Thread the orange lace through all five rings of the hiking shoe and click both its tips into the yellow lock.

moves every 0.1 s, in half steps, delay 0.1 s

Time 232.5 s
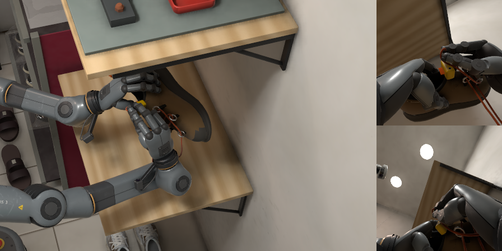C554 R483811482441461571518408464000t521540623i524557627m506552625r486543556e432831428 L493817501597521510480598491057t513492624i526421625m506416624r484413621e366852536

hold
hold
R507504504
R509504508500500500500
R508502510e511466527
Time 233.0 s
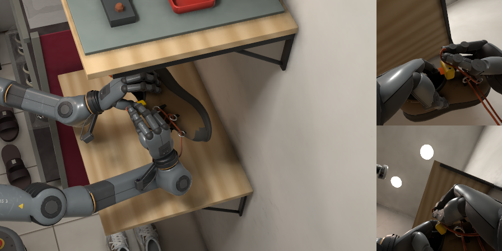C554 R483811482441460570518409464000t521540623i524557627m506552625r486543556e432827432 L493818501597521510480598491057t513493624i526421625m506417624r484413621e366852536

R507502507e513482494
R506506502e508492491
hold
hold
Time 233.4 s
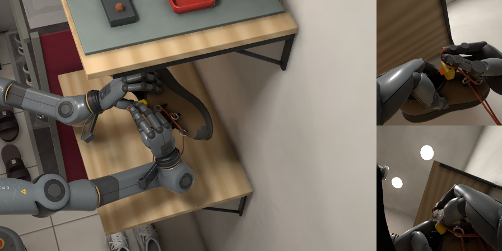C554 R484811483440460570518409463000t521540623i524557627m506552625r486543556e434825430 L493818502597521511480598491057t512493624i526422625m506418624r484414621e366852536

R501502506497504501500
hold
R503502502
hold
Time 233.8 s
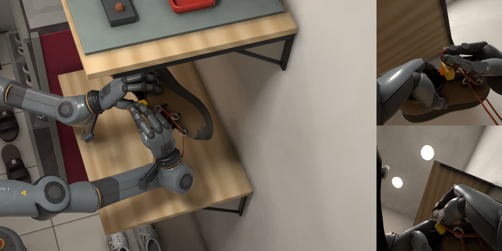C554 R484811483440461570517409463000t521540623i524557627m506552625r486543556e435826429 L493818502597521510480598491057t512493624i526422625m506418624r484414621e366852536

hold
hold
hold
hold
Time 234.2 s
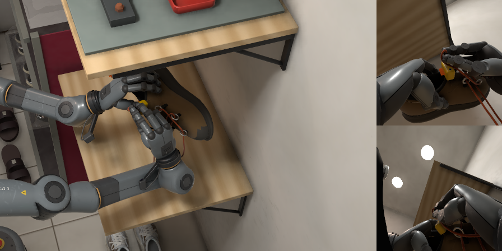C554 R484811483440461570517409463000t521540623i524557627m506552625r486543556e435825430 L493818502597521511480598491057t512493624i526422625m506418624r484414621e366852536

hold
hold
hold
hold
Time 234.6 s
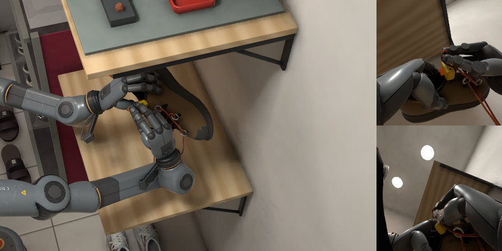C554 R484811483440461570517409463000t521540623i524557627m506552625r486543556e435825430 L493818502597521511480598491057t512493624i526422625m506418624r484414621e366852536

hold
hold
hold
R498504503498504503500
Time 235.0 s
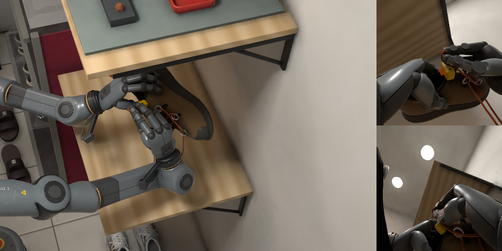C554 R484811483440461570517409463000t521540623i524557627m506552625r486543556e435825430 L493818502597521511480598491057t512493624i526422625m506418624r484414621e366852536

R489500498496506502500t503540476i497468485m500478486
R483498493496508502500t502536480i498471487m500480488e491538430
R479496491496510502500t501534483i498473488m500482489
R480496494494510501500t501531484i498474489m500483490
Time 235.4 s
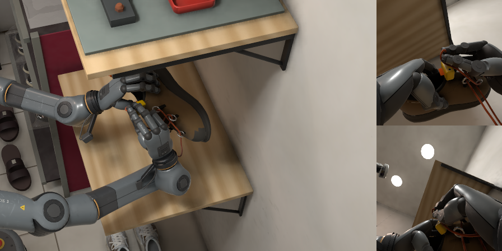C554 R481810482444461573516408464000t520539623i524557627m506553625r486543556e433832415 L492817500598520509481598491057t512493623i526422624m506418624r484414621e365852536

R479496496496506499500t501530485i498475489
R483498496497504501500t501530486i498476490m500484491
R488498497t501529487i498477491 Lt509447484i498524494r501508499
R492500497t501529487m500485491
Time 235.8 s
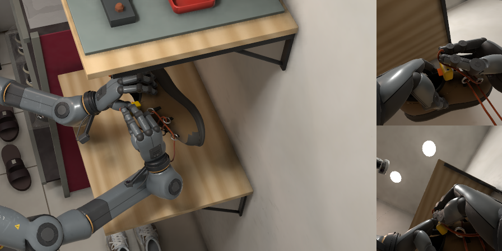C554 R479809481448463577515407465000t519538624i524556626m506553625r486543556e431835408 L491816499598518507482598492057t512493623i526422624m506418624r484414621e365852537

R494500498500500500500t502529487
hold
Rt502529487m500486492
hold
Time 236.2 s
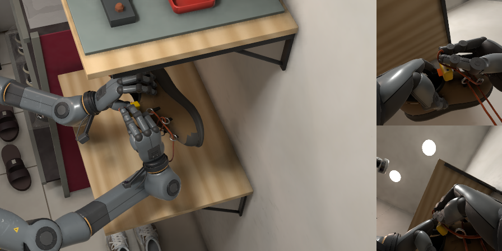C554 R478809481448463577515407465000t519537624i524554626m506552625r486543556e431835408 L491816499598518506482598492057t512494623i526423624m506418624r484414621e365852537

Ri498480492
hold
R496500499
hold
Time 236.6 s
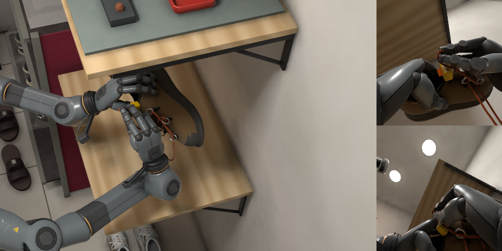C554 R478809481448463577515407466000t519537624i524554626m506552625r486543556e431835408 L491816499598518506482598492057t512494623i526423624m506418624r484414621e365852537

R496498499
hold
hold
hold
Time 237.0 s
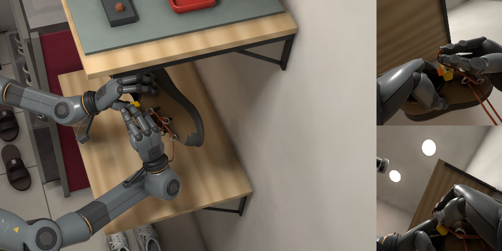C554 R478809481448463577515407466000t519537624i524554626m506552625r486543556e431835408 L491816499598518506482598492057t512493623i526423624m506418624r484414621e365852537

hold
hold
hold
hold
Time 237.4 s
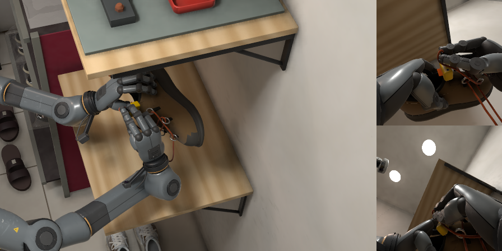C554 R478809481448463577515407466000t519537624i524554626m506552625r486543556e431835408 L491816499598518506482598492057t512494623i526423624m506418624r484414621e365852537

R498498499500500500500
hold
hold
hold
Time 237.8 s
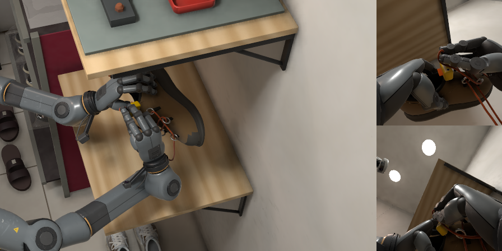C554 R479809481448463577515407466000t519537624i524554626m506552625r486543556e431835407 L491816499598518506482598492057t512493623i526423624m506418624r484414621e365852537

Rt502528488
R496500499t501521491i499487495m500492495r500499502
Rt499505497i500502499m500505498r500499505
Rt498492499i501510499m500514499r500498509
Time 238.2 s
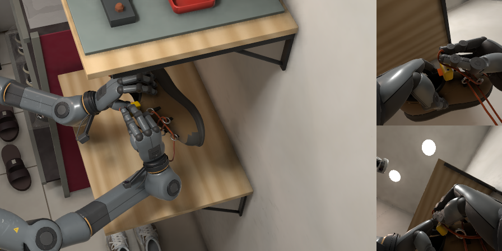C554 R479809481448463577515407466000t519536624i524554626m506552625r486543557e431835407 L491816499598518507482598492057t512494623i526423624m506418624r484414621e365852537

R496502499t498490499i501514499m500516500r500499507
R496500499501500498500t499489500i501513498r500499505
Rt500494501i501508499m500505501r500499503
Ri500502499
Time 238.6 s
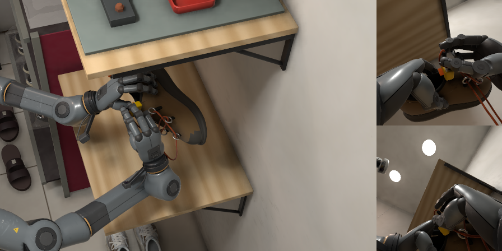C554 R478809480448463577515407465024t517526623i525567625m506567624r487541565e431835407 L491816499598519507482598491057t512493623i526423624m506418624r484414621e365852537

Rt500501500i500499500
Rm500499500
hold
R499500502
